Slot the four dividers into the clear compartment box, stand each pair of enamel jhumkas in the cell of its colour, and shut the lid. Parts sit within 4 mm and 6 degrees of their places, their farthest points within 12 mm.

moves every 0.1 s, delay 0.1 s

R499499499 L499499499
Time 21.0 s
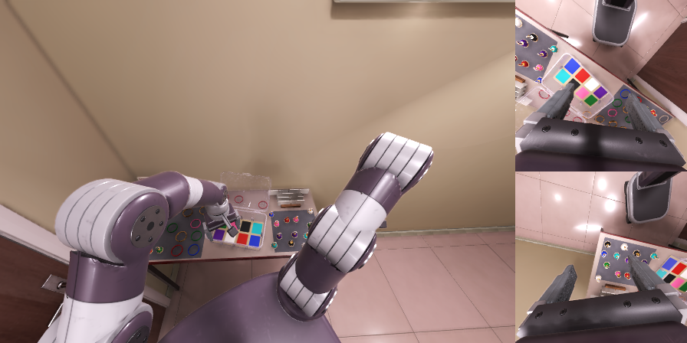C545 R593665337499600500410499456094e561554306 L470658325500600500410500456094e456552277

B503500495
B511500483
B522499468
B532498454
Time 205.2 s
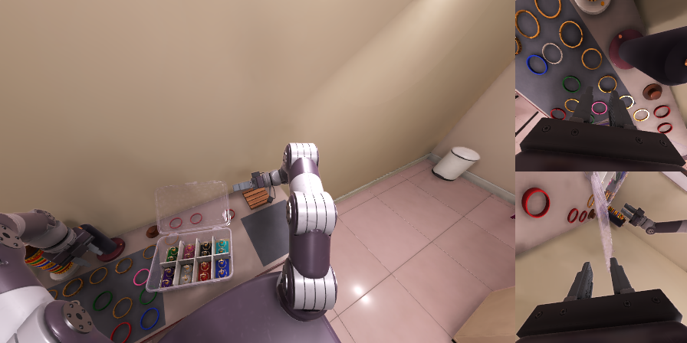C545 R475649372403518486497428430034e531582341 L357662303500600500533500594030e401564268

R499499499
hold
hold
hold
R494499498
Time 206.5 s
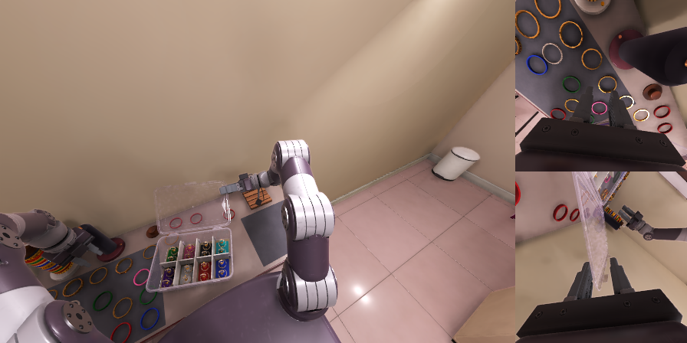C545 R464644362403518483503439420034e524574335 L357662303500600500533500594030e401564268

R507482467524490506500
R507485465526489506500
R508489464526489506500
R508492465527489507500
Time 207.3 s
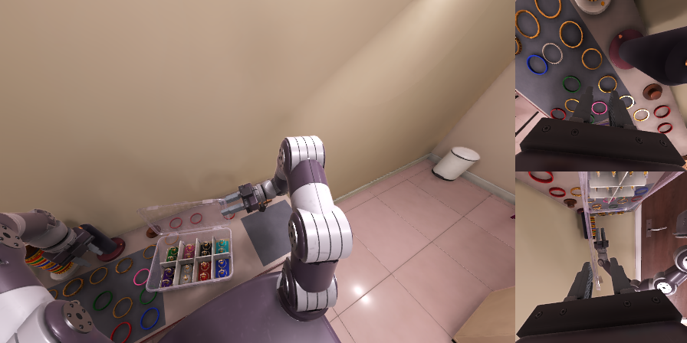C545 R468637334407517468535518408034e525564322 L357662304500600500533500594030e401564269

R504508465525489509500
R505512465524490509500
R506515464523490510500
R509519466523489511500
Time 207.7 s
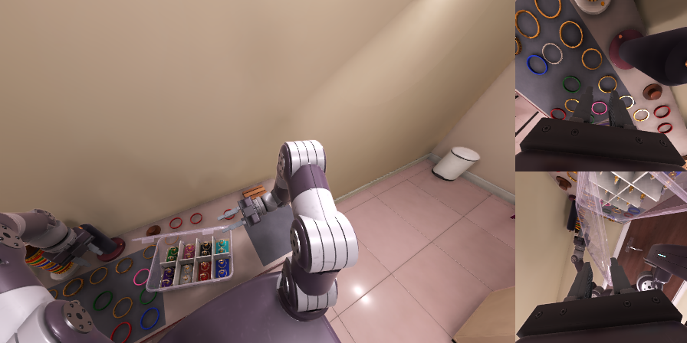C545 R470642318410517461542555428034e525566320 L357662304500600500533500594030e401564269

R510523470522489510500
R511526472521490511500
R511527475521490511500 L502499499
R511528479520491511500 L508499498
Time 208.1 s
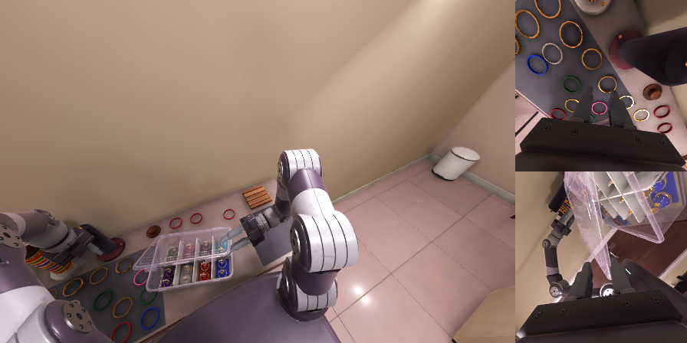C545 R474653306413517453539582457034e525575322 L357662304500600500533500594030e401564269

R510527484518492510500 L516499497
R508525488517493509500 L530498496
R507523490515494508500 L543498494
R512517494511495506500 L554498492500501500500
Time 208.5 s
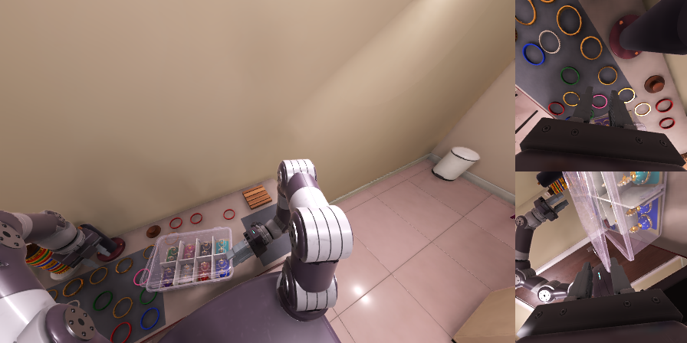C545 R477665300416517448529594484034e527586326 L370662302500600500533500594030e408559267

R517510499507497504500 L562497491
R518505501 L566497491
R516501501 L566499491500501499470
R511500501 L565500491499502499500
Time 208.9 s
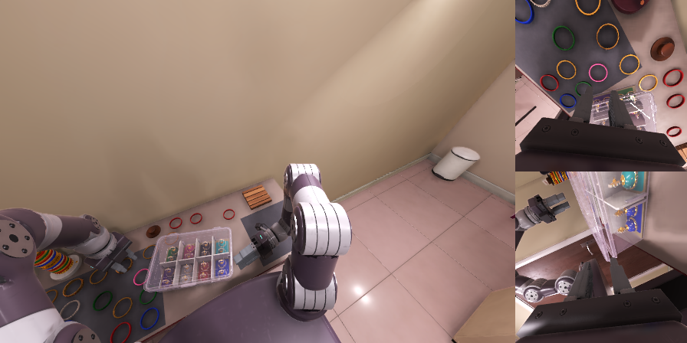C545 R484667300417517447525596490034e532589327 L397662299499600500534500594011e424551263

R506499501 L564500490
R503499500 L561501490
L559501491500501499500e525493493
Re499500496 L552502492e520495496
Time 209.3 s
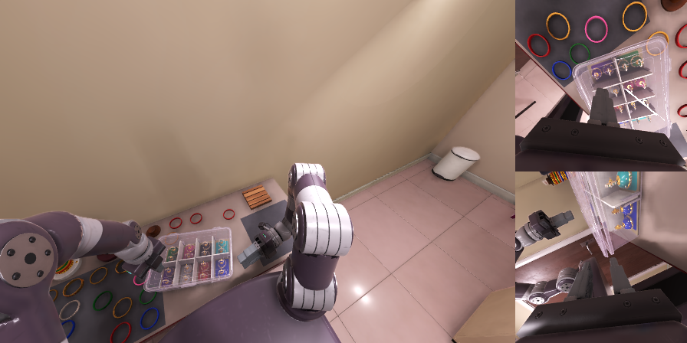C545 R486668300417517447526596490034e534589328 L424663295498600500536501593000e437547259

L544503493e516498498
L535505495e512501500
L525506496500501498500e509502503
L515507498e505503505
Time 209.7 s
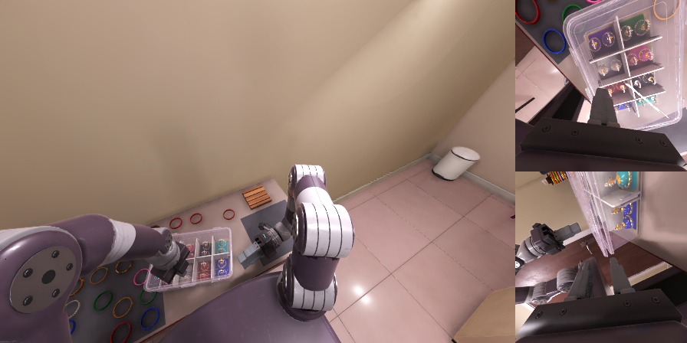C545 R485668300417517447526596490034e534589327 L440665293499600499536501593000e443547259

L508506499e502503506
L503503499e500502504
Le500501502
L500500499
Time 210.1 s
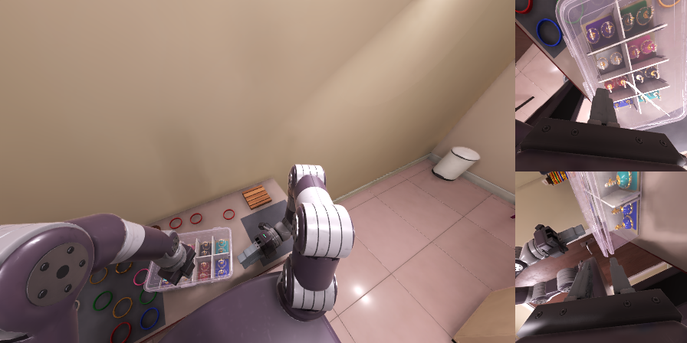C545 R486668300417517447526596490034e534589326 L442667292500600499537501593000e443548260

hold
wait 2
L499500499
L498500499
hold
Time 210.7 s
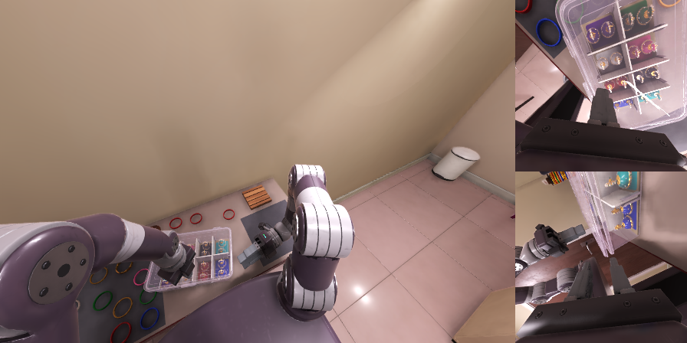C545 R486668300417517447526596490034e534589327 L441667292500600499537501593000e443548260

hold
hold
L500504499
L500508499
L500510500501500500500
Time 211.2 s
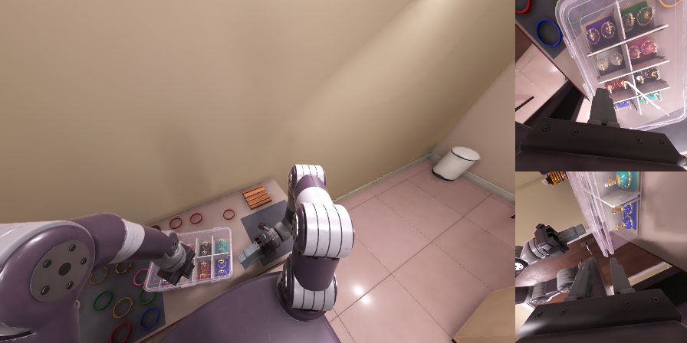C545 R486668300417517447526596490034e534589327 L441668292500600499537501593000e443549262

L500511499
L500510499
L500508500
L500508500
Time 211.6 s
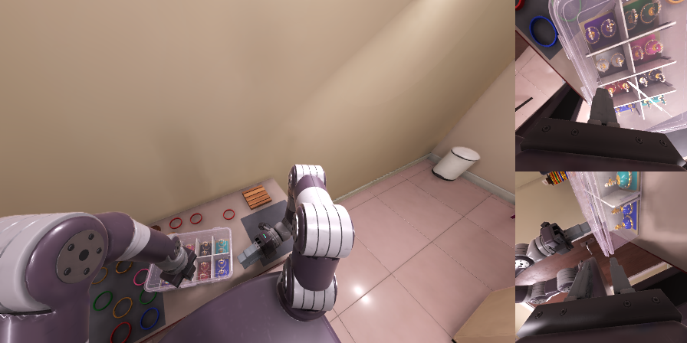C545 R486668300417517447526596490034e534589327 L441672293500600500537500593000e443551266

L500508500
L500506500
L500506500
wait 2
L500499500
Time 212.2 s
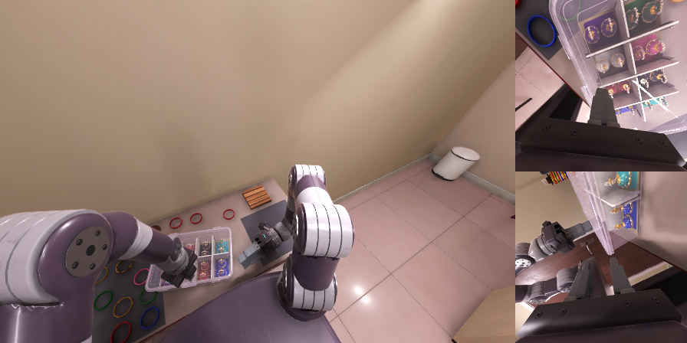C545 R485668300417517447526596490034e533589327 L441674293500600500537500593000e443552267

L498491500500500500540
L491478501500500500540
L481470503500500500540
L465475507500500500528
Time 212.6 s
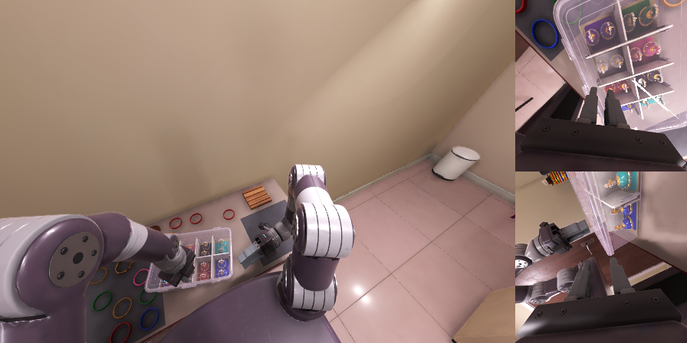C545 R486668300417517447526596490034e534589326 L439667293500600500537500593042e441547259

L452484510
L449492510
L454495509
L463497507
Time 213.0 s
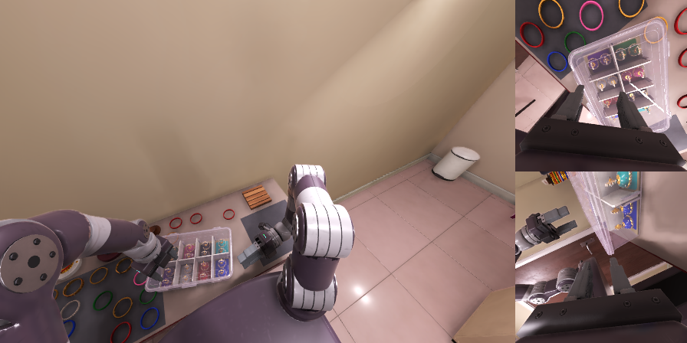C545 R486668300417517447526596490034e534589326 L419661297501600500537500593060e433548260

L472497505
L481497503
L488498501
L494499500
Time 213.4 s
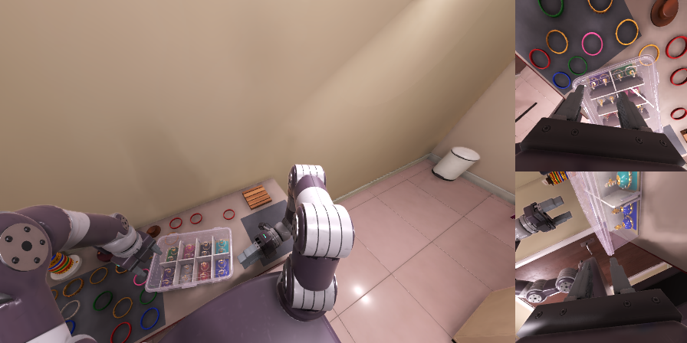C545 R486668300417517447526596490034e534589327 L408660300500600500537500593060e429549262

hold
hold
hold
hold
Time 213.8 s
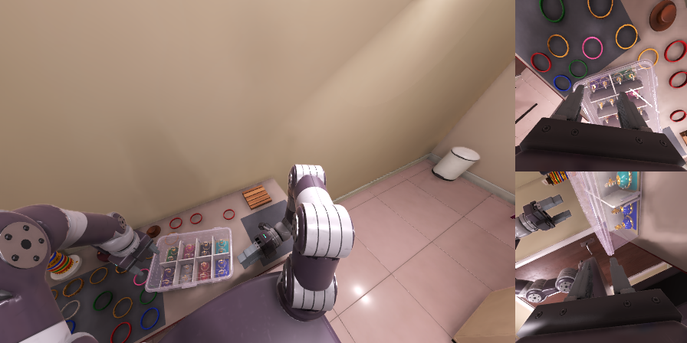C545 R486668300417517447526596490034e534589326 L407660300500600500537500593060e429549262

hold
hold
hold
hold
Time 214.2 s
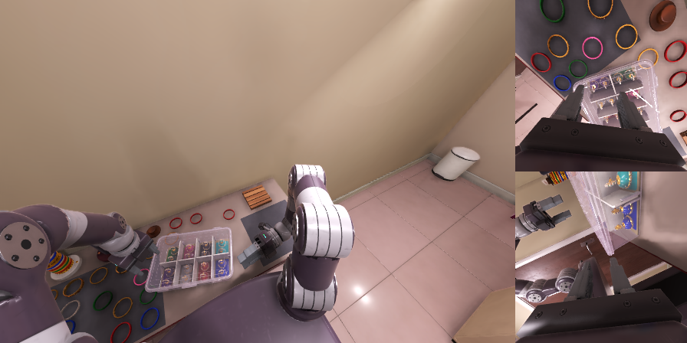C545 R486668300417517447526596490034e534589326 L407660300500600500537500593060e429549262

hold
hold
hold
hold
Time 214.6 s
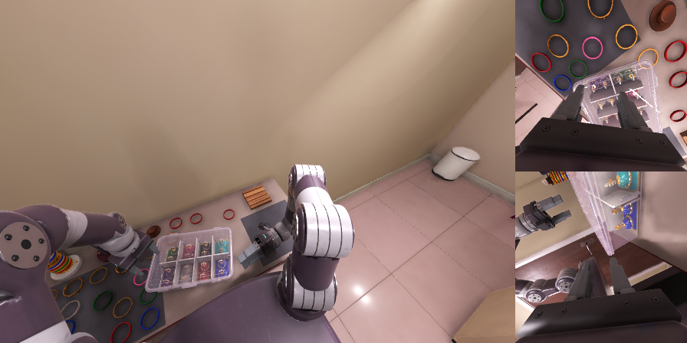C545 R486668300417517447526596490034e534589326 L407660300500600500537500593060e429549262

done
